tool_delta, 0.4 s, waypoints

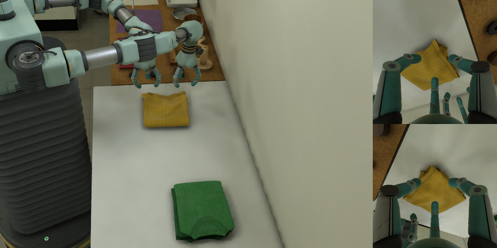R 59 1089 1342, -6 99 -9, 33 -7 -94, 64, tips 0 -40 147, 35 20 147, -35 20 147. L -96 1090 1327, 11 99 -4, -6 5 100, 63, tips 0 40 147, 34 -20 147, -34 -20 147. Base. Camera 1995, 5 71 70, 100 -6 0

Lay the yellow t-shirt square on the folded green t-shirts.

R505495563500500500501t500500500i500500500m500500500 L507504563500500500501t500499500i500500500m499500500 B500500500
